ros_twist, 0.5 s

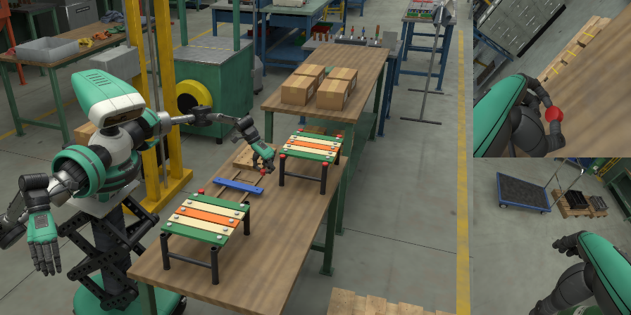R 287 -576 306, 0 1 -100, 70 -71 0, 96, tips 15 -12 123, 21 106 124, 4 106 125, -13 107 122, -28 104 102. L 616 262 195, 0 0 -100, -98 19 0, 11, tips 18 -28 107, 18 -64 108, 6 -45 63, -10 -43 56, -22 -42 51. Base. Camera 1175 -1304 1179, -35 80 -48, 92 39 -2

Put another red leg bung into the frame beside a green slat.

right_twist: {linear: {x: 0.000, y: 0.000, z: 0.000}, angular: {x: 0.00, y: 0.00, z: 0.00}}
right_gripper: {position: 0.096}
right_thumb: {thumb_x: 0.000, thumb_y: 0.000, thumb_z: 0.000}
right_index: {index_x: 0.000, index_y: 0.000, index_z: 0.000}
right_middle: {middle_x: 0.000, middle_y: 0.000, middle_z: 0.000}
right_ring: {ring_x: 0.000, ring_y: 0.000, ring_z: 0.000}
right_little: {little_x: 0.000, little_y: 0.000, little_z: 0.000}
left_twist: {linear: {x: -0.002, y: -0.229, z: 0.000}, angular: {x: 0.00, y: 0.00, z: 0.02}}
left_gripper: {position: 0.000}
left_thumb: {thumb_x: 0.000, thumb_y: 0.000, thumb_z: 0.000}
left_index: {index_x: 0.000, index_y: 0.000, index_z: 0.000}
left_middle: {middle_x: 0.000, middle_y: 0.000, middle_z: 0.000}
left_ring: {ring_x: 0.000, ring_y: 0.000, ring_z: 0.000}
left_little: {little_x: 0.000, little_y: 0.000, little_z: 0.000}
cmd_vel: {linear: {x: 0.000, y: 0.000}, angular: {z: 0.000}}
